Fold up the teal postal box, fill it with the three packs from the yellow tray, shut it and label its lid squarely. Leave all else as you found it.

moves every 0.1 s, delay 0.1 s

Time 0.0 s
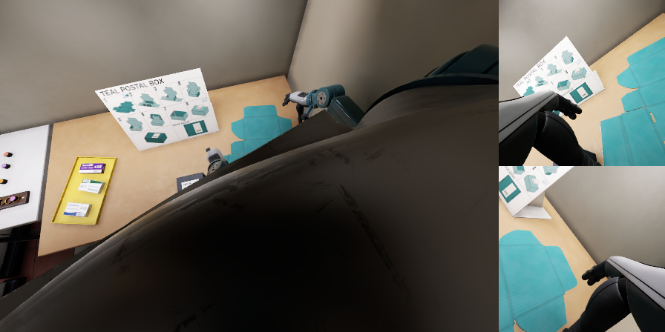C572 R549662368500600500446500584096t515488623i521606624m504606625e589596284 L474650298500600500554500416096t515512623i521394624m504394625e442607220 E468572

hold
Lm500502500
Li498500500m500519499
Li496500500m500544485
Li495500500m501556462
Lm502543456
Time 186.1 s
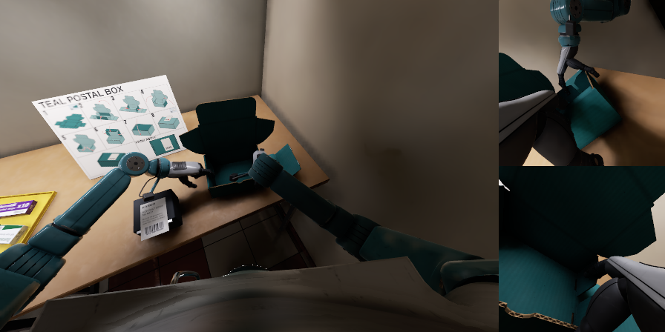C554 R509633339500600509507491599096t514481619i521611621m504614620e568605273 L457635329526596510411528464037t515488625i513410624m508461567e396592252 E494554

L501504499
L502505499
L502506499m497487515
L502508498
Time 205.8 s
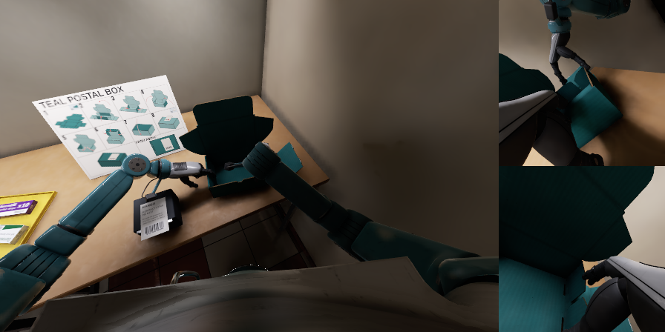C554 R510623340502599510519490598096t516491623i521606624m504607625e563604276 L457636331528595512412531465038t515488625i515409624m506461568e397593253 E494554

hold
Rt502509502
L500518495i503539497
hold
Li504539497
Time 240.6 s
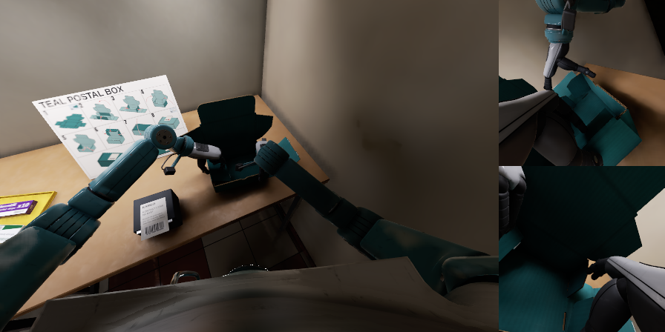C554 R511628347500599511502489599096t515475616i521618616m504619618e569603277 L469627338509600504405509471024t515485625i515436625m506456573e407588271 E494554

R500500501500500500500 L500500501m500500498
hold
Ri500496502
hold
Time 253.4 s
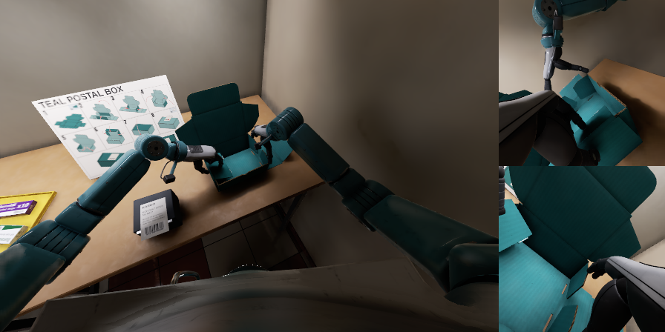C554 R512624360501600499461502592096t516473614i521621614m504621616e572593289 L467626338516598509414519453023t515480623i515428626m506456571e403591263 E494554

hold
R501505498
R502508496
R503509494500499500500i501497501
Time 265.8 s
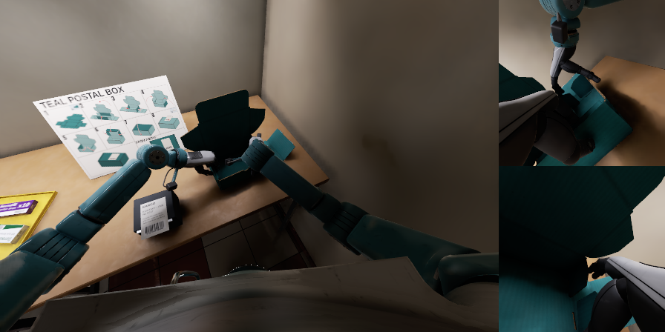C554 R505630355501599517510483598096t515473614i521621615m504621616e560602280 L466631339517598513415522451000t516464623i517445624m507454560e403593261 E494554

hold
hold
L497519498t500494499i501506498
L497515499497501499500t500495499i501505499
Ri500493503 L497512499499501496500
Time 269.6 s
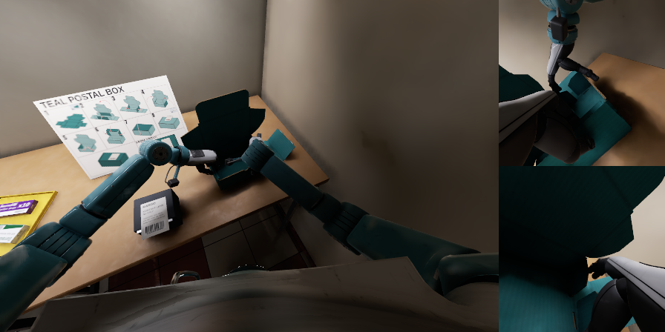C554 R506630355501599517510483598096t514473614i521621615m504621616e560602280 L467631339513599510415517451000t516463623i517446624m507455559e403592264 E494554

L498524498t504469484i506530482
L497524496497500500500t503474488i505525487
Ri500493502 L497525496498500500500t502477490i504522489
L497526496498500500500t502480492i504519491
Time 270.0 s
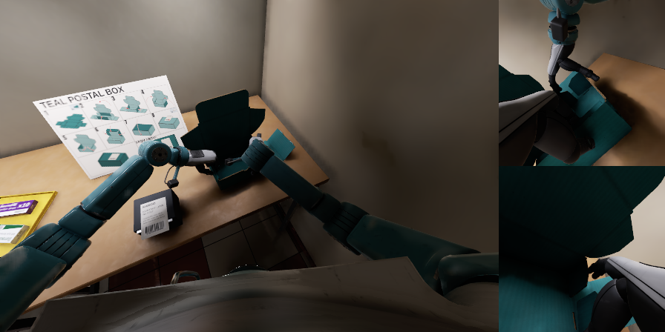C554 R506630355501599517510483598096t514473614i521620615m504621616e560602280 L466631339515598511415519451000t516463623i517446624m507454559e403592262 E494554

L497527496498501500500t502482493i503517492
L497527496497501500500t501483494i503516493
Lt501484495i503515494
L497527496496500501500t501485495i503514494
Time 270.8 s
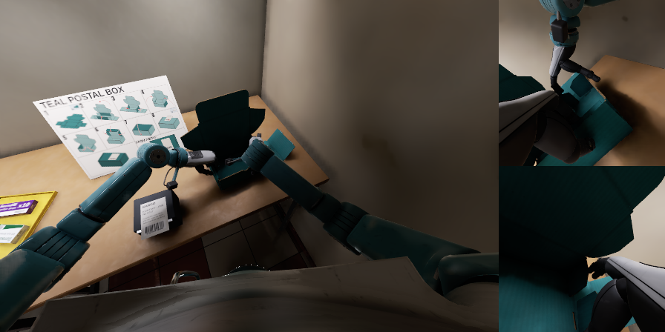C554 R506630355501599517510483598096t514473614i522620614m504621616e560602280 L466631339517598513415521451000t516464623i516445624m507454560e403593262 E494554

Ri499495504
L497528496
hold
L497529496
L498529496495500503500
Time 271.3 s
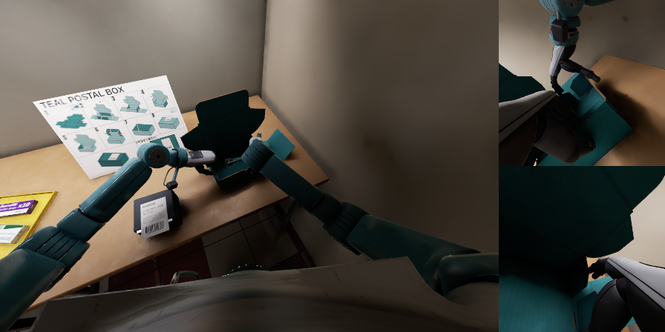C554 R506630355501599517510483598096t514473614i521621615m504621616e560602280 L466631339517598513415521451000t516464623i516445624m507454560e403593262 E494554

Ri500493503 L498529497494500505500
L498529497494500505500
hold
Ri500494502 L497529496495501503500
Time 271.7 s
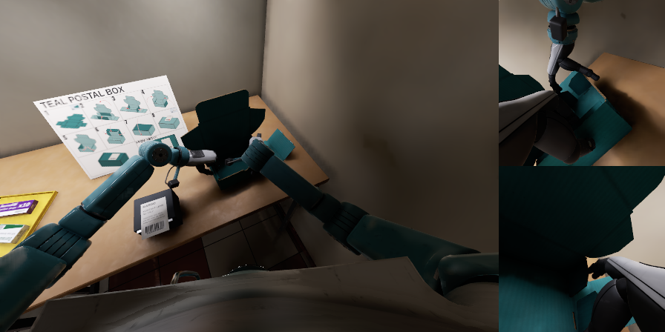C554 R506630355501599517510483598096t514473614i521621615m504621616e560602280 L467632339514598511415517450000t516464623i516445624m507455559e403592263 E494554

hold
hold
hold
Ri500494503 L497525497497500500500t500493498i501507498m500500502
L498522497497500499500t500501500i500501500m500500501
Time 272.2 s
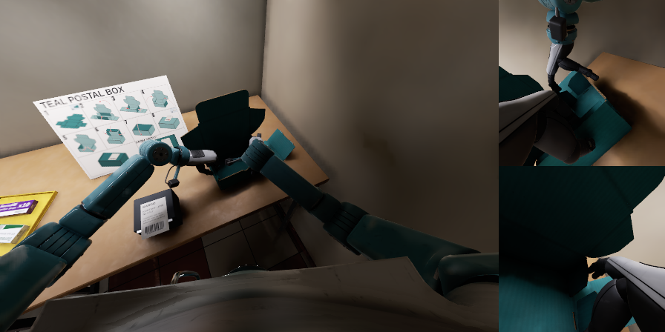C554 R506630355501599517510483598096t514473614i521620614m504621616e560602280 L467631339514598511415517451000t516464623i516445624m507454559e403592263 E494554

L499518497497500499500i500499500
L499514498t500501500i500498500
L500509498t500501500i500497500m500500501
L500505498m500500502
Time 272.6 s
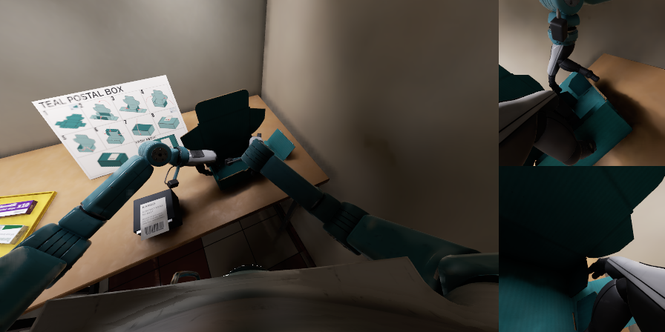C554 R506630355501599517510483598096t514473614i521620615m504621616e560602279 L467631339515598510415518451004t516467624i516443625m507454558e403592262 E494554

L500502498i499497500
Rt502499500i501495503 L500498499m500501503
L500496500
L500494501
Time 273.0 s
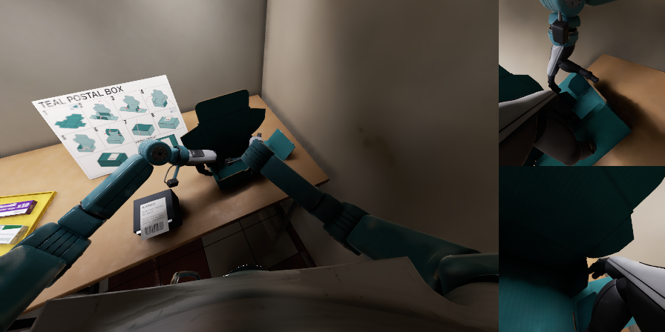C554 R506629355501599517510483598096t515472614i521620615m504621616e560602279 L467630338515599509415517451007t516468624i515438625m507455561e403592262 E494554

Ri501495503 L499495500i500503499
L499497500
L500499500i501504499m500500499
L500500501
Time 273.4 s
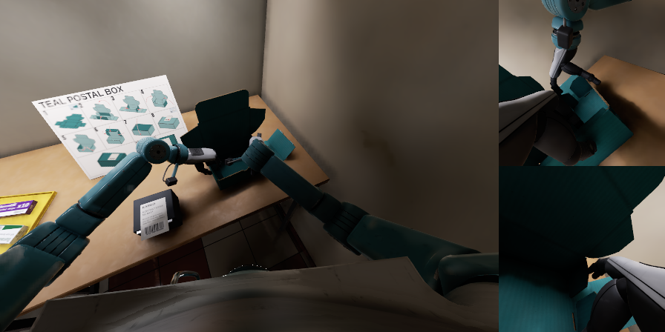C554 R506630355501599517510483598096t516472614i521621615m504621616e560602279 L467628338515599509415517450007t516468624i516439625m507455561e403591263 E494554

Li501504499
Rt500501500 Li500504499
Ri502495502 L500501500500500499500i500501500m499501514
L498502501502501497500t500495499i501504499m499501512
L497504502504501493500t500491498i501508498m499500507
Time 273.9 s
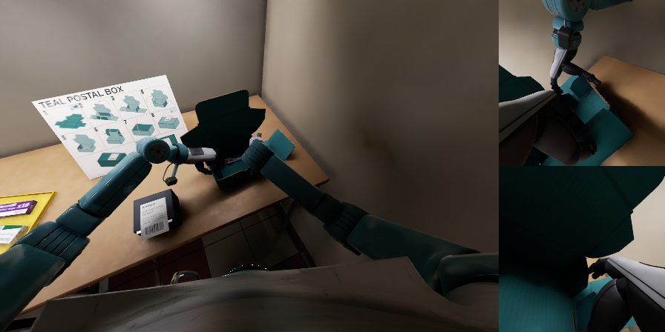C554 R506630355501598517510483598096t516474614i522620615m504621616e560602279 L467629338517598510415519451006t516468624i516439625m506457570e402592262 E494554

Rt499499499 L497505501505501490500t500490497i501511496m500500497
L497506499506500488500i501510497m500500497
Ri500495503 L497507499507500488500t500492498m500500497
L496507499507500488500m500500497
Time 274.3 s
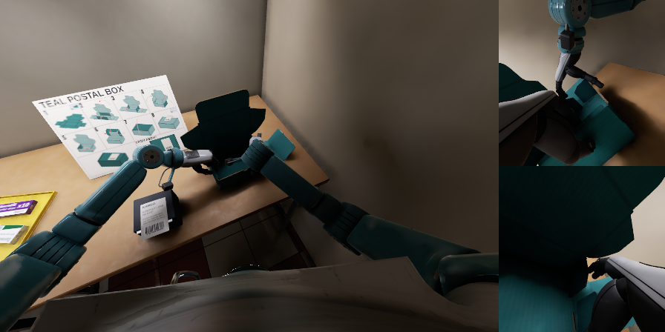C554 R506630355501598517510483598096t513473614i522620615m504621616e560602279 L466630338530594517418534454000t516464622i516443624m506457568e402595256 E494554

L497508499505500490500t500494499
Rt502499500 L497509500504500493500t500496499i501509497m500500497
L498510500m500499497
L499511500
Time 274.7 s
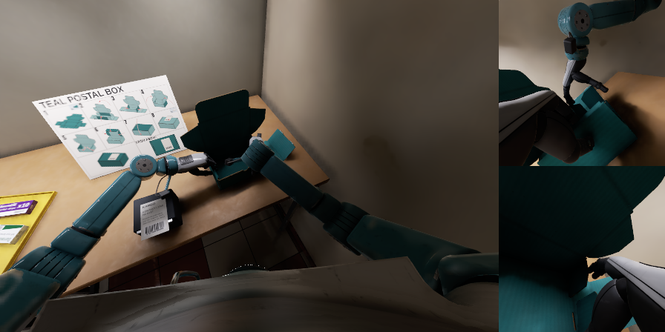C554 R506630355501599517510483598096t514473614i522621615m504621616e560602279 L466630338542588524423548457000t516462622i516440625m506456565e403598252 E494554

L499513500
L499516500
L499519500499500500500
Ri500495503 L499521500
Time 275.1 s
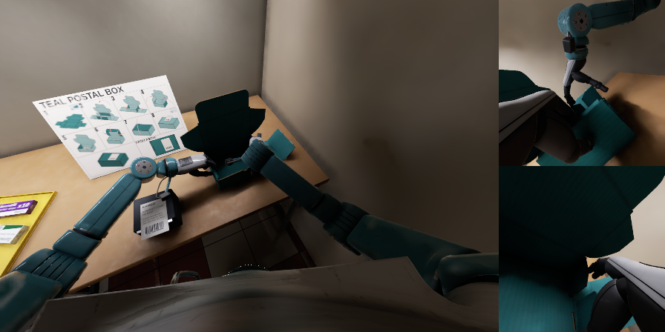C554 R506630355501599517510483598096t515472614i522621615m504621616e560602280 L465631338542587525424549458000t516462622i516440625m506455563e403598252 E494554

L498521499
hold
Ri499494503
L499521500
hold
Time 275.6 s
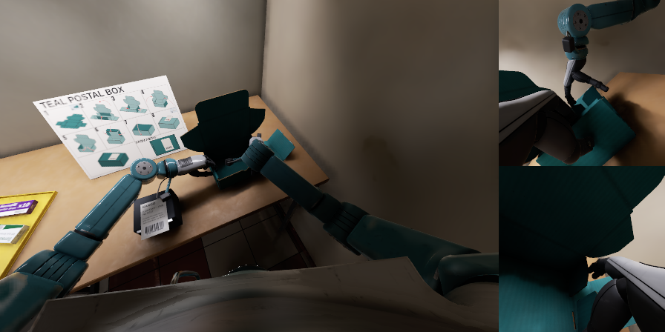C554 R506630355501599517510483598096t515472614i521621614m504621616e560602280 L465632339543587526424550458000t516462622i516440625m506455564e403598252 E494554

Ri500494502
hold
Ri500494502 L499522499
Ri500494503 L499523499
L500524499
L500525499
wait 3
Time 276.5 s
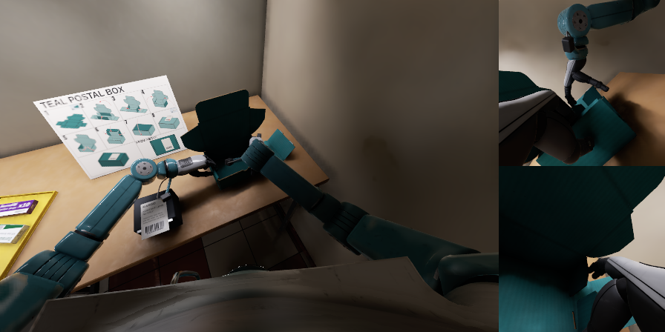C554 R506630355501599517510483598096t515472614i521621614m504621616e560602280 L465632339543586527424551458000t516462622i516440625m506455564e403599252 E494554

L500525499495500504500
Ri499493504 L500525499494500506500
L500525500494500507500
L500525500493501506500e501497507
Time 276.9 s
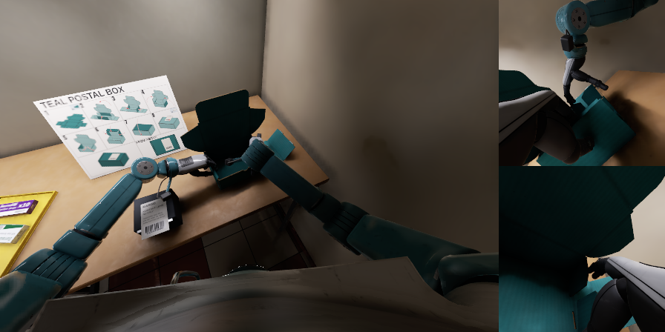C554 R506630355501599517510483598096t515472614i521621615m504621616e560602280 L465632339539589525423546457000t516462622i516441625m506455563e402598253 E494554

L500525500494501505500
hold
hold
L500525499493500504500
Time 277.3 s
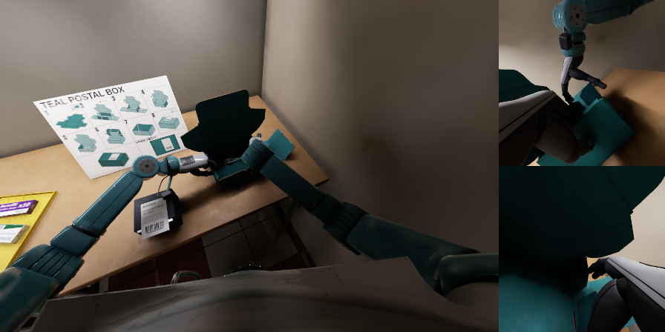C554 R506630355501599517510483598096t515472614i521621615m504621616e560602280 L465631339537590524421544456000t516462622i516441625m506455562e401596254 E494554

L500525499492500506500
Ri500493503 L501525499492501508500
L501525499492501508500
Lt500495499i502509497m500500502
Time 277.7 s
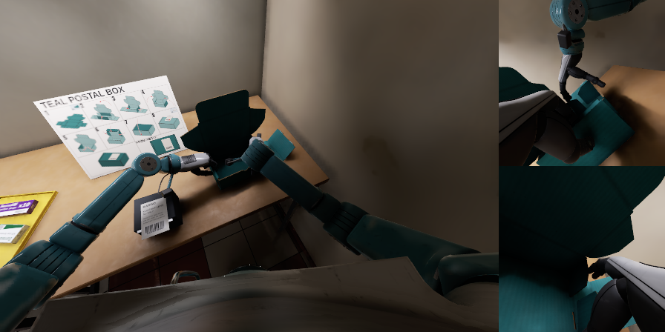C554 R506630355501599517510483598096t515472614i521620615m504621616e560602280 L466631339531593521419537455000t516462622i516442625m506455560e401595256 E494554

Ri500494503 L500526499
Lt500494498
Li501510497
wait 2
L500526498493501505500
L500526498492500507500
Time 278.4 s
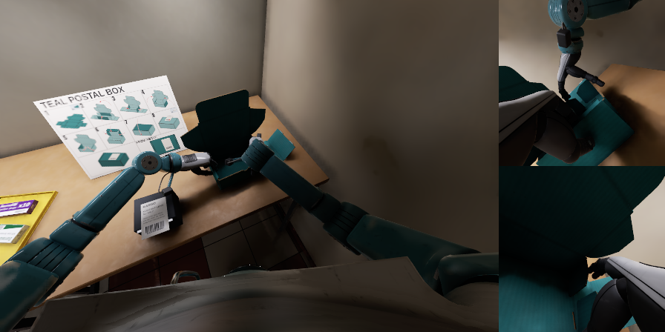C554 R506630355501599517510483598096t515472614i521621615m504621616e560602280 L466631339529594520418535455000t516462622i516442625m506455560e401594257 E494554

L500526499492500508500
L500526499492501508500
hold
Ri500494502
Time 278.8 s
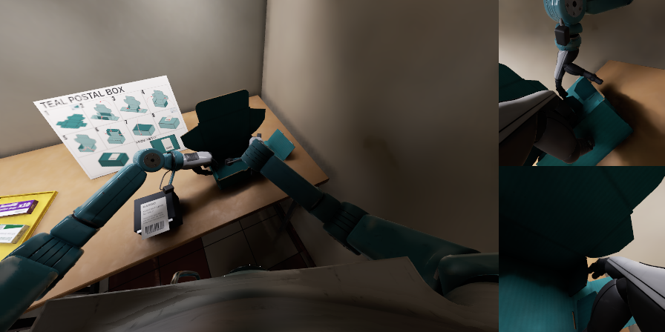C554 R506630355501599517510483598096t515472614i521621615m504621616e560602280 L466631339524596517416529453000t517462622i516442625m506456559e401593259 E494554

hold
hold
R500506502499500499500i499495503
R499507502500501499500
R499507503500501500500
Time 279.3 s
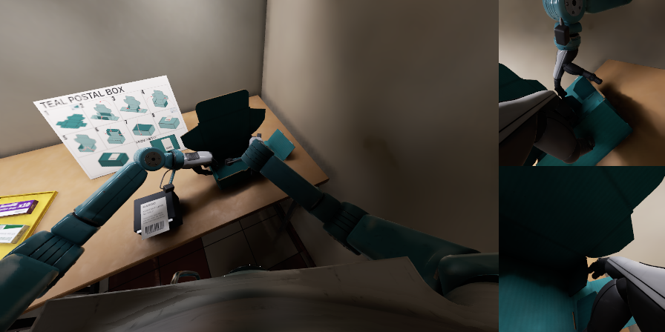C554 R506630355502598518510482598096t515472614i521621614m504621616e560602280 L466631339523596517416529453000t517462622i516442625m506456559e401593259 E494554

R499507503500501500500
R499507503500501499500
R499507503500502499500t501501500
hold
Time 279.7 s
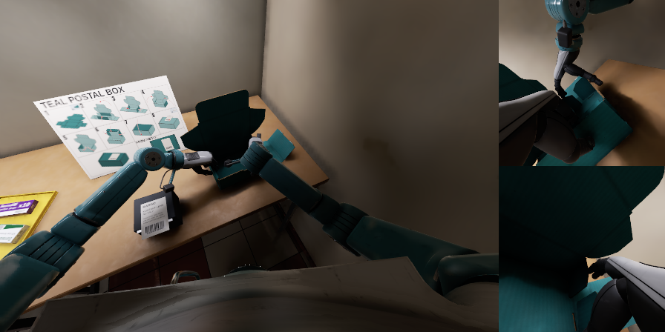C554 R505630356502598521511479597096t514472614i521620615m504621616e559602279 L466631339523596517416528453000t517462622i516442625m506456559e401593260 E494554

R499507502499501500500
hold
Rt502499499
Ri501496502
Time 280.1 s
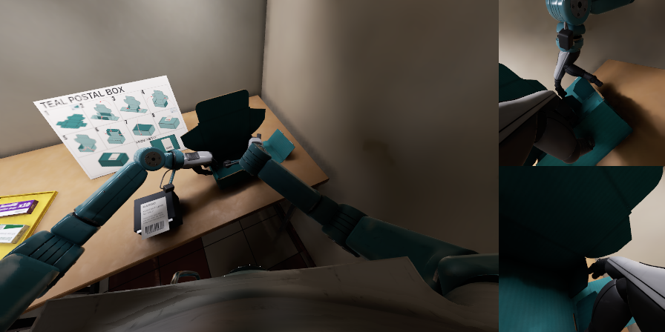C554 R505631356502598522512478597096t515476615i521620615m504621616e559603279 L466631339523596517416529453000t517462622i516442625m506456559e401593260 E494554

Rt503498499
hold
Rt502495498
Rt502496498 L499526498t499495499i501508497
L499521499496501500500t499496499i501507498
L498516499498501497500t499497499i501505498
L498511499499501496500t500498500
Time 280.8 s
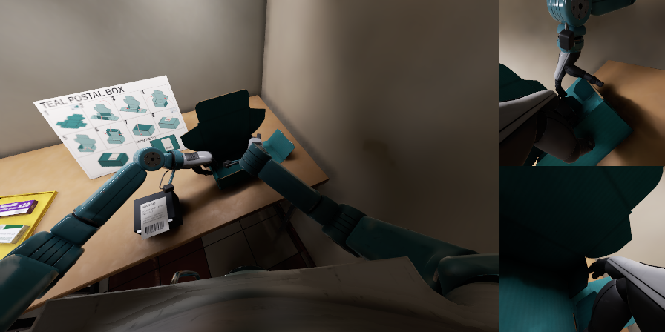C554 R505630356502598522512478597096t515469612i521620615m504621616e559603279 L465631339526595517417532454000t516462623i516442625m506455560e401593258 E494554

Rt502502501 L498507499499501496500i501505499
Rt502503502 L499504500499500497500t500499500i501505499m500500503
L499501500500500497500t499500500m500500503
Rt501503502
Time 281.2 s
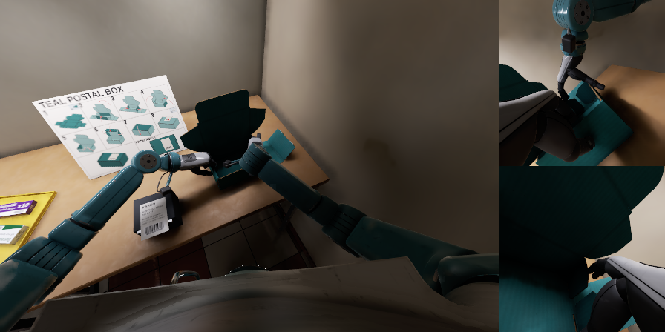C554 R505630355502598522512478597096t516471613i521620615m504621616e559602278 L465631338532593518419537455000t516462623i516440625m506456563e401594256 E494554

Rt501502501 Lm500500502
Rt500502500i501497502
Rt500501500 Li500505499
Lm500500501
Rt501499500
Lt500498499i501506497m500500501
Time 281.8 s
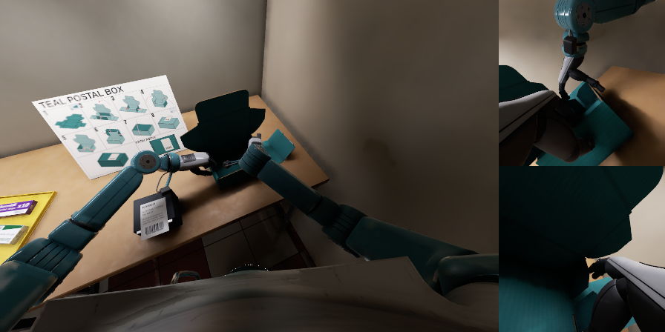C554 R505631355502597522513478597096t515473614i521621614m504621616e559603278 L465631338532593518419537455000t516463623i516441625m507456565e401594256 E494554

L499503500t501493498i502511496
L499505499t501489496i502514494m500500499
Rt500499499i501495502 L500508499
L500512499i502515495m500500498
L499515499i502514495
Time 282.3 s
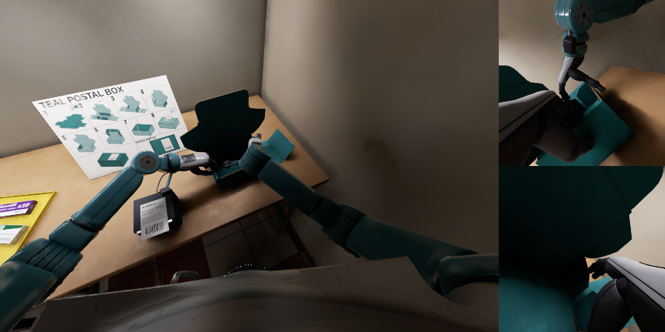C554 R505631355502597522513478597096t515473614i521621614m504621616e559603278 L465631338533593519419538455000t516462623i516442625m507455564e401595256 E494554

Ri501495503 L499519499498500502500m500500499
L499521499497500503500
L499523499496500504500m500501499
L500524499495500505500
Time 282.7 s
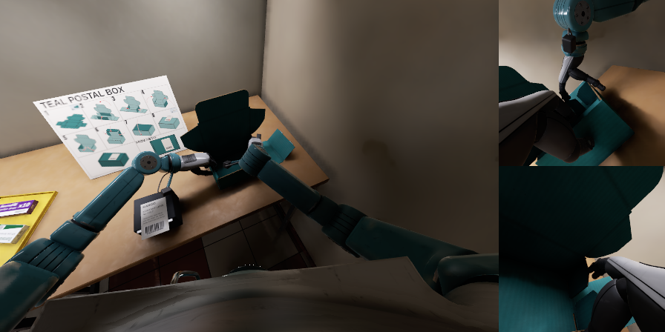C554 R505631356502598522513478597096t515473614i522621614m504621616e559603279 L465631339531593520419537455000t516462623i516442625m506453563e401595257 E494554

L500525499494500505500
Ri500494503 L500525499494501505500
L500525499494501506500
hold
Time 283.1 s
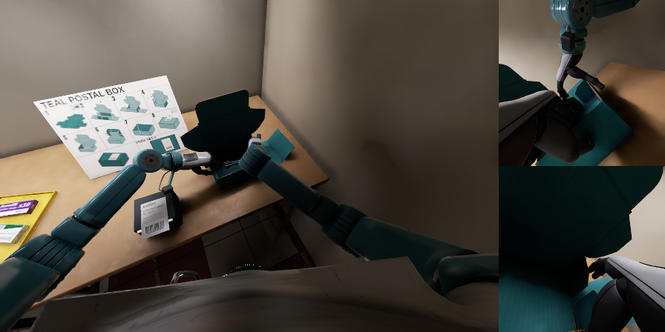C554 R505631356502598522513478597096t514473614i522621614m504621616e559603279 L466631339527595518417532454000t516462623i516443624m506454561e401593259 E494554

Rt501500500
hold
Ri500493503
hold
Ri499493503
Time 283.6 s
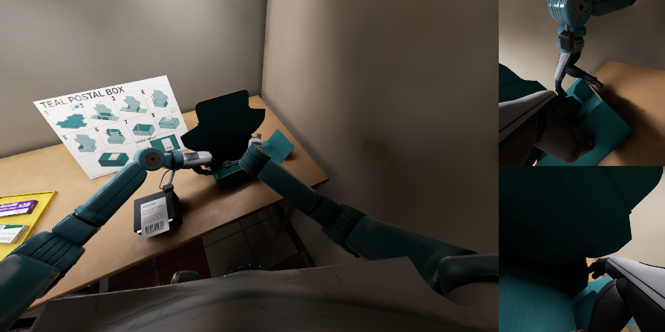C554 R505631356502598522513478597096t515473614i521620614m504621616e559603279 L466631339525595517416530454000t517463623i516443624m507454560e401593259 E494554

hold
L499524498t500493498i501507498
L500520499t500499500i500501500m500500501
L500516499t500501500i500499500
Ri500494504 L501511500496500502500t500502500i500499500
L502506500496500503500i500499500
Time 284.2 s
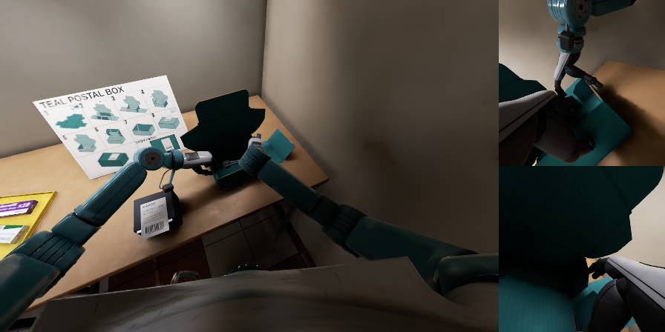C554 R505631356502597522512478597096t515473614i521621615m504621616e559603278 L466631339524596515416528454002t516464623i516441625m507454560e401593259 E494554

L503502501496500503500m500500501
L503499501497500503500t500501500i500499500m500500502
Ri501494503 L502496501498500502500m500501503
L502495501i500500499m500501502
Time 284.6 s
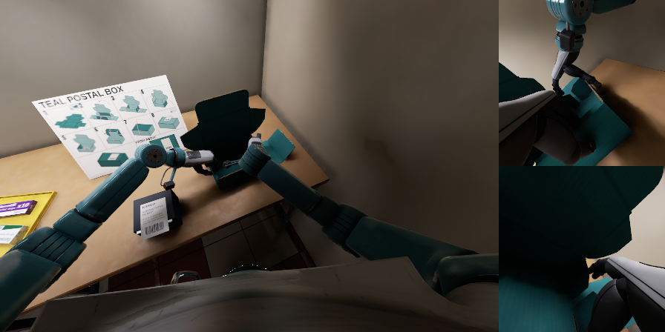C554 R505630355502597522513477597096t515473614i520621615m504621616e559603278 L466631338520597512415524453006t516467623i516439625m507454561e402592261 E494554

L501495501499500501500
Lt501498500i500502499
Lt501497499i500503499m500500499
L500500500
